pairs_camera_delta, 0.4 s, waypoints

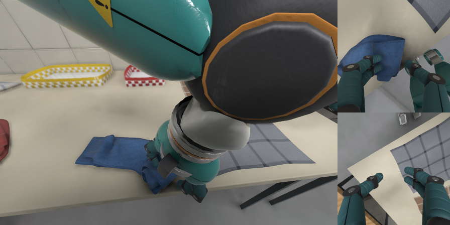R 354 -18 213, 1 77 64, -94 -21 26, 45, tips 0 -32 146, 12 30 147, -12 30 147. L 3 120 232, -17 64 75, 69 62 -38, 48, tips 0 33 146, 12 -32 147, -12 -32 147. Base. Head 0 40. Camera 1050, 0 -77 -64

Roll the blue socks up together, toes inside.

R: grip=+1 thumb thumb_x=+0 thumb_y=+0 thumb_z=+0 index index_x=+0 index_y=+0 index_z=+0 middle middle_x=+0 middle_y=+0 middle_z=+0 | L: position x=+0 y=+4 z=+2 rotation rx=+0.0 ry=+0.1 rz=+0.0 grip=-1 thumb thumb_x=+0 thumb_y=-1 thumb_z=+0 index index_x=+0 index_y=+1 index_z=+0 middle middle_x=+0 middle_y=+0 middle_z=+0 | base forward=+0 left=+0 turn_left=+0.0 | head pan=-0.1 tilt=+0.0
